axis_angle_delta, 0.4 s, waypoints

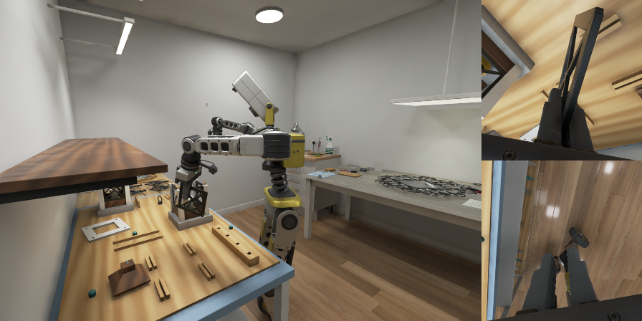R 329 -349 291, 0 0 -100, -56 -83 0, 14. L 423 332 217, 20 -23 -95, 35 92 -15, 4. Base. Camera 262 1139 486, -6 -98 -17, -100 6 -1

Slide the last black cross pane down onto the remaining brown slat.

right position: 0.0 0.0 0.0
left position: 2.3 -11.2 6.9; rotation: -0.53 0.11 0.84 27.4; gripper: 0.0
base: 0.0 0.0 0.0
